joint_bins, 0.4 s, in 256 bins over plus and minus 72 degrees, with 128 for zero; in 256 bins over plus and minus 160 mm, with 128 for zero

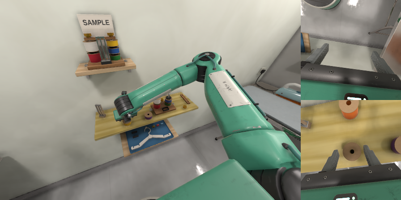R joints 105 24 -112 116 -116 72 99, 566 -43 51, 50 1 -87, 2 -100 0, 63. L joints 1 87 23 130 103 -110 41, 365 437 175, 0 0 -100, 0 100 0, 110. Torso joints 586. Base. Head -21 38. Camera 134 -29 510, 73 -29 -62, -36 -93 0

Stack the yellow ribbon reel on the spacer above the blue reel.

124 127 126 127 123 127 129 146 128 128 128 128 128 128 128 255 128 128 128 128 128 128
